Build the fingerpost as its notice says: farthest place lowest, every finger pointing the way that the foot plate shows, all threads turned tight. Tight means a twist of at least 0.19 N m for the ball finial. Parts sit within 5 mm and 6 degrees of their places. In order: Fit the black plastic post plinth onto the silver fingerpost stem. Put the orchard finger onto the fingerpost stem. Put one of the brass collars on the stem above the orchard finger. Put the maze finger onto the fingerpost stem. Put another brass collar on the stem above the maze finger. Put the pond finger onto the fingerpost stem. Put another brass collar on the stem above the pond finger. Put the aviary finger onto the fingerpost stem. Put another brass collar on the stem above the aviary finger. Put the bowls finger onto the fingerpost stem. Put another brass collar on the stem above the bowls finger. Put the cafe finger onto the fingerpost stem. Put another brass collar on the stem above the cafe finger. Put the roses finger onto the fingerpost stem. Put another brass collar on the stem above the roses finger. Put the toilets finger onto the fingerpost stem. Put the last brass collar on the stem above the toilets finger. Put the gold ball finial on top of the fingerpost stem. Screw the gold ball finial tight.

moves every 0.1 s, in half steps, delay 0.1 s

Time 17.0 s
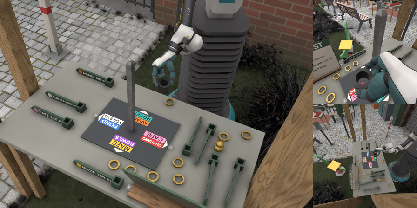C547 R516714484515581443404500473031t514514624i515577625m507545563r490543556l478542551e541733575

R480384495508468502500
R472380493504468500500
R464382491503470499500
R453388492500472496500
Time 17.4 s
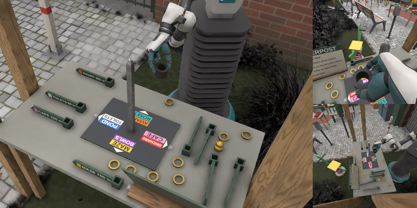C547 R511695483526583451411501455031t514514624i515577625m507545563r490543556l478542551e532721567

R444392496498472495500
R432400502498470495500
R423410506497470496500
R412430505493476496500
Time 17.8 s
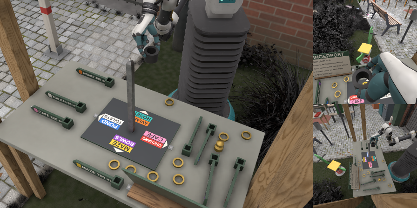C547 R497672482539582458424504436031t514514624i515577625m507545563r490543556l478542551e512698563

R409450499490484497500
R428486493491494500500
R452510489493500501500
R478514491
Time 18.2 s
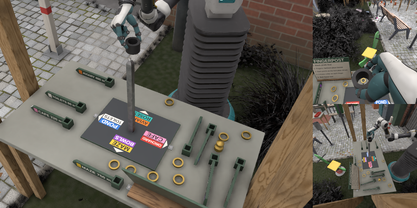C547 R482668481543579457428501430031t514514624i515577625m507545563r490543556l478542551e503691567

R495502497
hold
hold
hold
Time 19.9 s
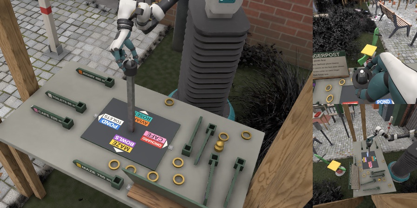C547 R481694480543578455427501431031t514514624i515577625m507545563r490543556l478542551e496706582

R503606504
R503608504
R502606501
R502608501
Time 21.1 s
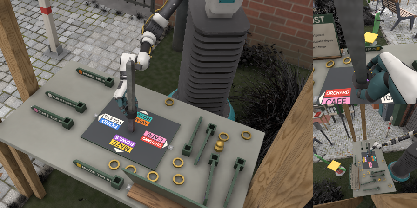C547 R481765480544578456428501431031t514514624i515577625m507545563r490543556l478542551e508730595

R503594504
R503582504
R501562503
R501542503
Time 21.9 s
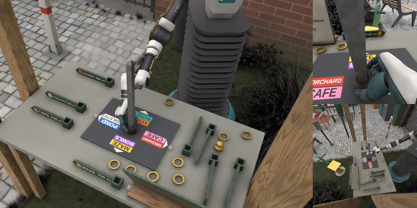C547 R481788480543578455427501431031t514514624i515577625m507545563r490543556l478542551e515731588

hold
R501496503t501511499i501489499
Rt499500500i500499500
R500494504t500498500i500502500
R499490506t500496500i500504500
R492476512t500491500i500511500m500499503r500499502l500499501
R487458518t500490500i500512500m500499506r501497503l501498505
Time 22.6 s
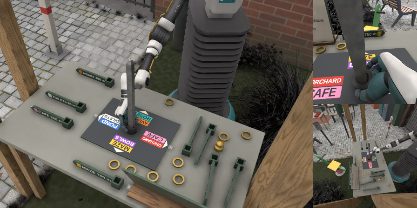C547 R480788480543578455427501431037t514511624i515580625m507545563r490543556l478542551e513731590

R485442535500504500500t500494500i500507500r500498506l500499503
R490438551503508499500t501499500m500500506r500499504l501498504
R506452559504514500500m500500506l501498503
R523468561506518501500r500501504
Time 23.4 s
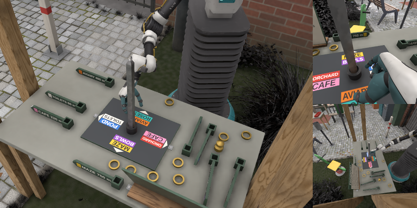C547 R486773500532582453414504449047t515504625i515589626m507544574r490541565l478539558e506737618

R594478567503526504500r500500501
R596482554498524504500
R581488534496520503500
R560494514496516503500
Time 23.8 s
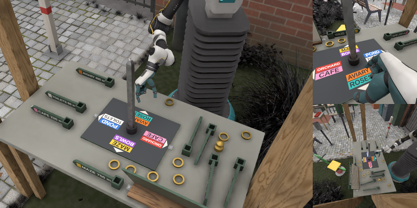C547 R503769513520583449406501465047t515504625i515589626m507544574r490541566l479539559e521746626

R534498504497510501500
hold
hold
hold
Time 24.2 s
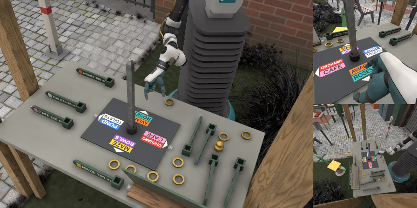C547 R509769514516583446404500471047t515504625i515589626m507544574r490541566l479539559e528749625

hold
hold
hold
R504498497
hold
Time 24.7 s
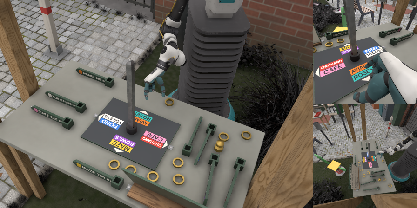C547 R509769513516583446404500471047t515504625i515589626m507544574r490541566l479539559e528749625

hold
hold
R504498502
Rt500498500i501502500
Rt500493500i501508500
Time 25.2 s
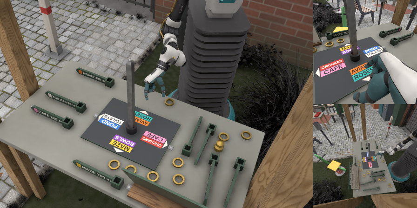C547 R509769513516583446404500471048t515504625i515589626m507544574r490541566l479539559e529749625

Rt500488499i500513499
Rt500487498i500513498
Rt500490498
hold
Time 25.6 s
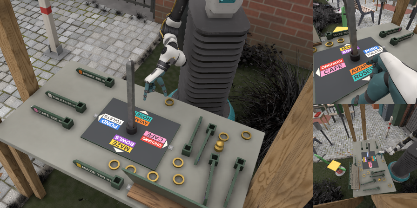C547 R509769513516583446404500471069t515490623i515604624m507544574r490541566l479539559e529749625

Rt500498500
hold
hold
B502500502
B508499507
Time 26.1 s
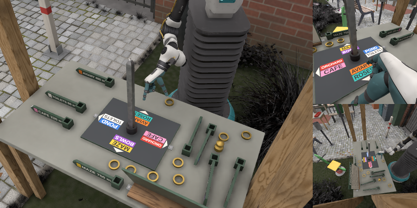C547 R509769513517583446404500470071t515488623i515605624m507544574r490541566l479539559e529749625

R501498498 B517497516
B527496525
B535495533
B541494539
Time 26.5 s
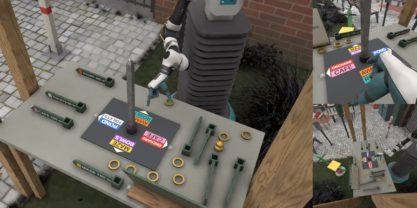C547 R517769497520583447407500464071t515488623i515605624m507544574r490541566l479539559e529749609

B546494543
B549494545
B550494547
B548494546
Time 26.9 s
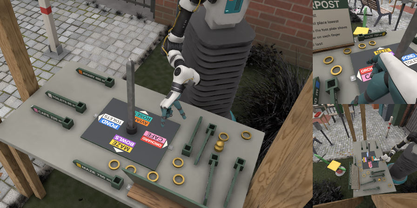C547 R536769466527583451412500452071t515488623i515605624m506544574r490541566l479539559e532749579

B544495542
B537495535
B531496529
B522497521
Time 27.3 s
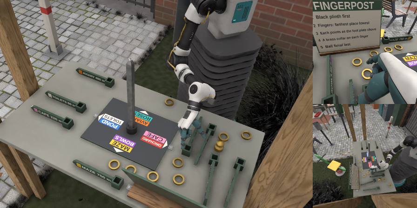C547 R555770442532583454418500443071t515488623i515605624m507544574r490541566l479539559e538749556

B513498513
hold
hold
hold
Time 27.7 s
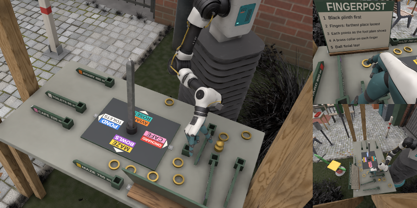C547 R558769439533583455420500441071t515488623i515605624m507544574r490541566l479539559e539749551

hold
hold
hold
hold
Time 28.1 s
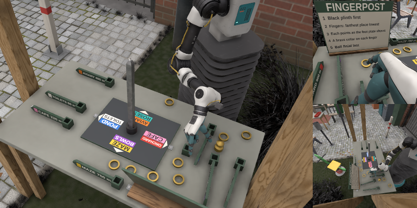C547 R558769439533583455420500441071t515488623i515605624m507544574r490541566l479539559e540749551

hold
hold
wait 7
R480500499500504500500t500515501i500484500
R456504498500510500500t500516500i500483498
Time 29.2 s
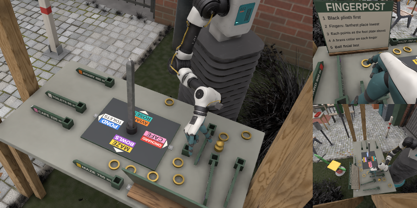C547 R558769439533583455419500441071t515489623i515605624m507544574r490541566l479539559e538749551

R430510496500516500500t500514498i500485495
R412512496500520500500t500509493i500493492
R400514495500522500500i500496493
R395514495499524502500t500503495
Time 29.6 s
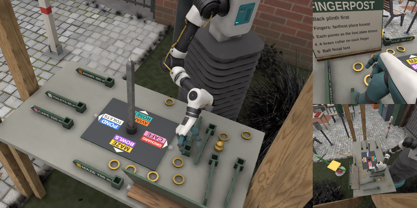C547 R543772438528583451413500450041t515508620i515584618m507544574r490541566l479539559e524743550

R395514495499524502500t500502498i500499500
R393514496500524500500t498501497i500500499
R395514495500524500500t500501497
R394514494502524501500i500500499
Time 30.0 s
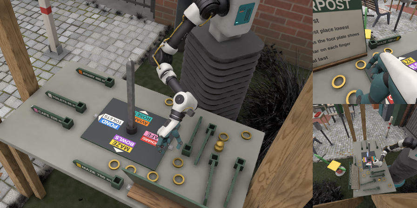C547 R520776436520583447406500465038t514510616i515583615m507544574r490541566l479539559e511733548

R394514494502524501500
R394514494499524502500
R398514494499524502500
R404512495500522500500
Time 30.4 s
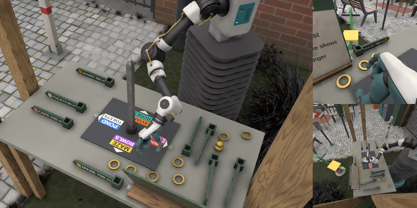C547 R498779435511583445402500481038t515511614i515583615m506544574r490541566l479539559e505727545

R421508496500518500500
R441506497499514502500
R470502498
hold
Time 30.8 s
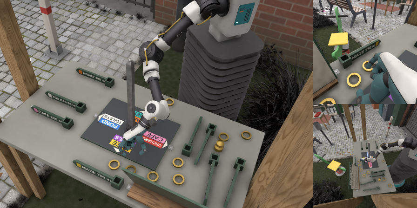C547 R483782434504583444400500493038t515511614i515583615m507544574r490541566l479539559e504725542

hold
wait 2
R502498501
R503500499
R503502499
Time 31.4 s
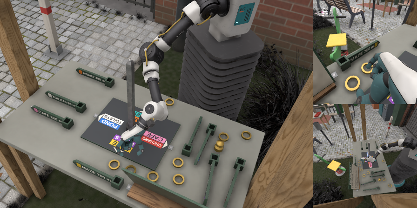C547 R482782434504583444400500493038t515511614i515583615m507544574r490541566l479539559e504725542

R503502499
R501502498
R502502496
R502502496
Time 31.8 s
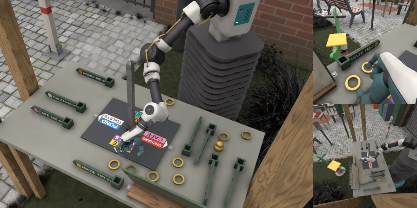C547 R482783433504583444400500493038t515511614i515583615m506544574r490541566l479539559e506727541

R502502496
R502502496
R504502497
R503504499
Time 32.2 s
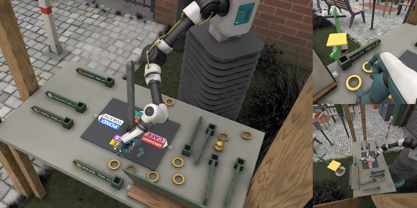C547 R483784432504583444400500493038t515511614i515583615m506544574r490541566l479539559e508728540

hold
R501498498
R501498498
R503506495
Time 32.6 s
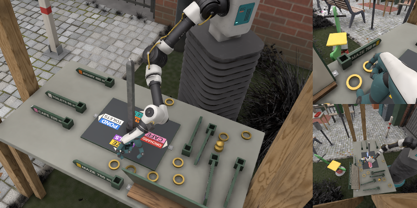C547 R483785432504583444400500493038t515511614i515583615m506544574r490541566l479539559e509729540

R503522486
R502540474502502501500
R504546470
R505542471500500500500
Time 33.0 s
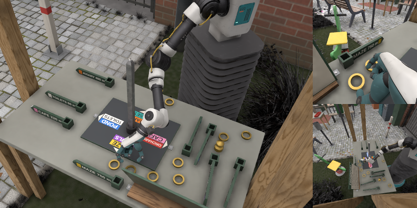C547 R483791428503583444400500494038t515511614i515583615m506544574r490541566l479539559e518733533

R504532478
R503522486
R503510495
hold
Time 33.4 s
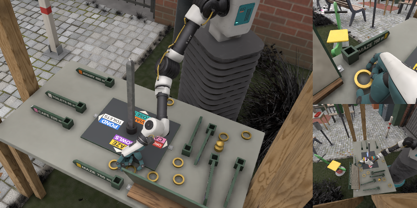C547 R483798423504583444400500493038t516511614i515583615m506544574r490541566l479539559e524735527

hold
R502506501t499503496i500495493
R502510501t500505493
R501508503i501495494
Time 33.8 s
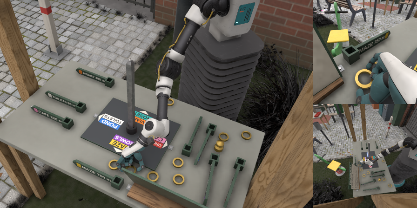C547 R483798423504583444400500493035t516512612i515580611m507544574r490541566l479539559e525735527

Rt500504496i501496498
Rt500504499i500496500
Rt500502500i500498500
Rt500505500i501495499m500500498r500500498l500501498
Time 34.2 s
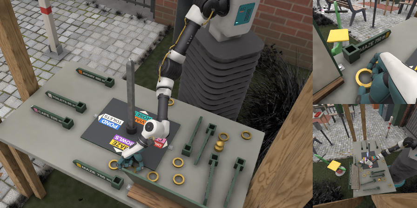C547 R483799423503583445400500493029t516516607i516577608m507544573r490541566l479539559e526735526

Rt500509499i501491497m500500497r500500497l500500497
Rt500510498m500500497
Rt501511497i502490497m500500497r500500497l500500498
Rt501511497m500500497r500500497l501501498
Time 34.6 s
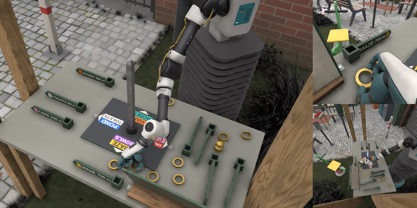C547 R483799423503583445400500493027t516517607i516576607m507544570r490541563l479539557e525735526

R503484504m500500497l501501498
R503456504m500500497r500500497l500501498
R515428505503500499500
R539416506505498498500i501489497m500500497r500501497l500500498
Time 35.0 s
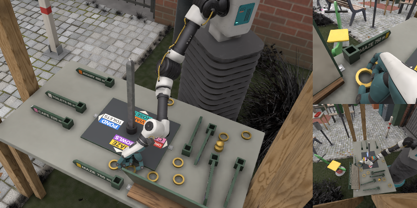C547 R483797423504583445400500493027t516518607i517576607m507544567r490541560l479540554e523735528

R567422509510494498500
R589434509514490498500m500501497r500501498l500501498
R602444506515486496500
R608454503516482495500
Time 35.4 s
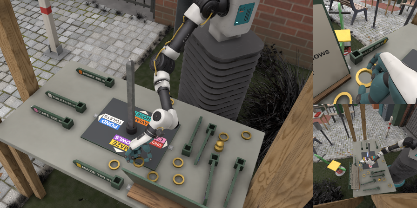C547 R497781425507587451401502489027t516518607i516576608m507545563r490542557l479541552e518733533

R606458499516476495500r499501499l500501499
R600462492515468496500
R587468487513464497500
R572476485511462496500
